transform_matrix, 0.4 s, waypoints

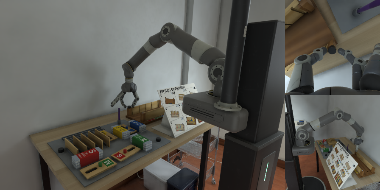R 722 123 103, 0 0 -100, 38 92 0, 34, tips 0 -30 176, 30 125 157, 0 27 178, -30 122 160. Base. Camera -404 749 493, 81 -54 -24, -55 -84 2
matrix: -0.924 0.382 0.004 0.722 0.382 0.924 0.003 0.123 -0.002 0.005 -1.000 0.103; gripper: 0.034; thumb: 0.000 -0.030 0.176; index: 0.030 0.125 0.157; middle: 0.000 0.027 0.178; ring: -0.030 0.122 0.160
base: 0.000 0.000 0.000

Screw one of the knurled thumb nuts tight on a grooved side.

matrix: -0.986 -0.169 0.003 0.722 -0.169 0.986 0.005 0.124 -0.004 0.004 -1.000 0.102; index: 0.030 0.124 0.157; ring: -0.030 0.125 0.156
